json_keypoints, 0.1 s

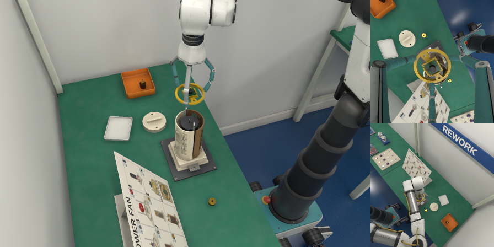R 465 -228 284, 0 0 -100, -53 85 0, 92, tips 0 -52 199, 46 27 199, -45 26 199. Base. Camera 701 428 979, -20 -60 -78, -96 29 3
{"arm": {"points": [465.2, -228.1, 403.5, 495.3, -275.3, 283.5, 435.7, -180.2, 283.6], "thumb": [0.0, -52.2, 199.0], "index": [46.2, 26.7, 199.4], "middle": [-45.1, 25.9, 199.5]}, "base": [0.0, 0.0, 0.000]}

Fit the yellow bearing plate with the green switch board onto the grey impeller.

{"arm": {"points": [479.7, -178.8, 397.9, 505.8, -219.4, 277.7, 454.0, -136.9, 278.1], "thumb": [0.0, -40.5, 198.1], "index": [30.4, 17.3, 198.1], "middle": [-30.8, 16.3, 198.4]}, "base": [0.0, 0.1, 0.000]}
